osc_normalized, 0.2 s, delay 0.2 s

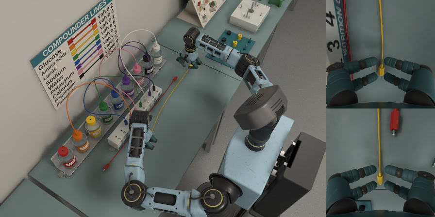R 537 -461 30, 0 0 -100, 100 1 0, 13, tips 19 -15 109, 19 15 109, -19 15 109, -19 -15 109. L 483 66 30, 0 0 -100, -99 -12 0, 11, tips 19 13 108, 19 -14 108, -19 -14 108, -19 14 108. Base. Camera 73 569 1281, 29 -48 -83, -85 -53 1

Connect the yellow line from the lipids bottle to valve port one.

[-0.006, 0.008, -0.106, 0.000, 0.000, 0.000, 0.76, 0.000, 0.000, 0.000, 0.000, 0.000, 0.000, 0.000, 0.000, 0.000, 0.000, 0.000, 0.000, -0.011, -0.009, -0.110, 0.000, 0.000, -0.032, 0.77, 0.000, 0.000, 0.000, 0.000, 0.000, 0.000, 0.000, 0.000, 0.000, 0.000, 0.000, 0.000, 0.000, 0.000, 0.000]
